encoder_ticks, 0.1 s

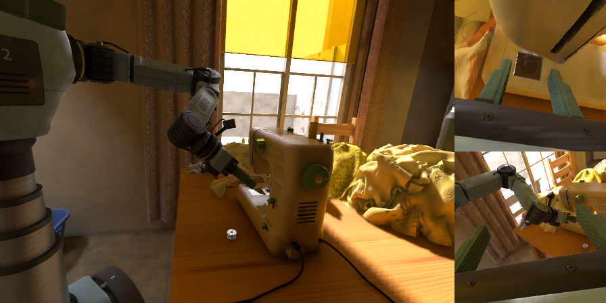R joints 52 31 -32 99 125 -67 138, 433 -40 364, -16 98 -7, 98 15 -12, 110. L joints 82 55 -111 116 -154 90 123, 478 371 83, 54 56 -63, 74 -67 4, 47. Torso joints 235. Camera 735 -111 295, -54 80 -24, 82 57 5
2642,2400,1682,3177,3466,1282,3619,110,2981,2679,788,3364,299,3078,3446,47,235

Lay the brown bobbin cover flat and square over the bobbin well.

2642,2400,1682,3177,3466,1282,3619,110,2972,2653,795,3435,298,3173,3487,47,235
